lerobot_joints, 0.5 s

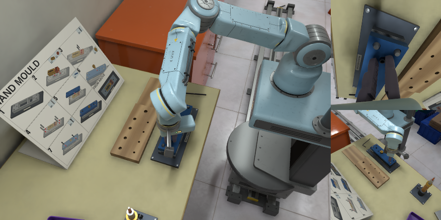R joints -11 72 76 91 136 -92 3, 428 430 804, 0 -1 -100, 85 53 0, 13. Torso joints 430. Camera 289 852 1520, 21 -58 -79, -95 -33 -1
{"j1.pos": -11.1, "j2.pos": 71.9, "j3.pos": 76.4, "j4.pos": 90.9, "j5.pos": 135.9, "j6.pos": -92.4, "j7.pos": 3.1, "grip.pos": 18, "t1.pos": 429.7}

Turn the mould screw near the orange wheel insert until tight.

{"j1.pos": -12.1, "j2.pos": 67.0, "j3.pos": 70.2, "j4.pos": 91.8, "j5.pos": 138.3, "j6.pos": -85.1, "j7.pos": 26.5, "grip.pos": 0, "t1.pos": 428.8}
